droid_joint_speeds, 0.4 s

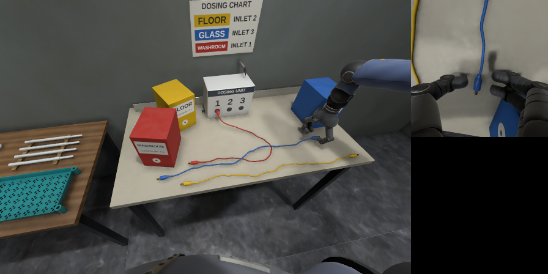R joints 108 62 -128 95 -68 5 101, 728 -579 27, 0 -3 -100, 94 35 -1, 42, tips 0 -33 159, 15 32 160, -15 32 160. Torso joints 673. Base. Head 0 48. Camera 135 -8 687, 66 1 -75, 1 -100 -1

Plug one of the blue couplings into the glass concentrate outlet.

[-0.06, -0.01, 0.00, -0.02, 0.05, -0.02, -0.02, 0.79, 0.000, 0.016, 0.000, 0.000, -0.014, 0.000, 0.000, -0.013, 0.000, 0.000, 0.000, 0.000, 0.000, 0.00, 0.00]
